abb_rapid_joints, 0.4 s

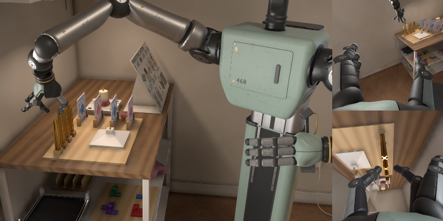R joints -50 140 10 70 -74 34 157, 483 -624 1011, -27 -26 -93, 55 -83 7, 28, tips 0 -24 145, 23 99 133, 0 22 146, -23 102 129. L joints -4 56 15 135 -49 21 136, 443 144 1118, 34 -92 -17, -90 -27 -35, 126, tips 0 76 145, 23 -74 147, 0 -74 147, -23 -74 147. Torso joints 727. Base. Camera 1161 422 1536, -73 -56 -40, -62 79 2
T_ROB_R: MoveAbsJ [-50.3,140.0,9.7,69.7,-73.6,34.0,156.5], vmax, fine, tool0;
T_ROB_R: g_MoveTo 27.9;
T_ROB_R: Set_thumb [0.0,-23.5,144.8];
T_ROB_R: Set_index [23.0,98.7,132.6];
T_ROB_R: Set_middle [0.0,22.1,146.4];
T_ROB_R: Set_ring [-23.0,102.5,129.1];
T_ROB_L: MoveAbsJ [-4.4,56.1,15.2,134.7,-49.3,21.4,136.2], vmax, fine, tool0;
T_ROB_L: g_MoveTo 126.1;
T_ROB_L: Set_thumb [0.0,75.8,144.9];
T_ROB_L: Set_index [23.0,-74.1,146.5];
T_ROB_L: Set_middle [0.0,-74.1,146.5];
T_ROB_L: Set_ring [-23.0,-74.1,146.5];
Set_torso [727.3];
Set_base [0.0,0.0,0.0];

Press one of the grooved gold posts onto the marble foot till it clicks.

T_ROB_R: MoveAbsJ [-51.9,140.1,10.1,69.0,-72.9,34.0,157.2], vmax, fine, tool0;
T_ROB_R: g_MoveTo 28.6;
T_ROB_R: Set_thumb [0.0,-23.4,144.9];
T_ROB_R: Set_index [23.0,103.1,128.3];
T_ROB_R: Set_middle [0.0,22.5,146.3];
T_ROB_R: Set_ring [-23.0,103.1,128.4];
T_ROB_L: MoveAbsJ [-4.3,56.1,15.1,134.6,-49.3,21.5,136.1], vmax, fine, tool0;
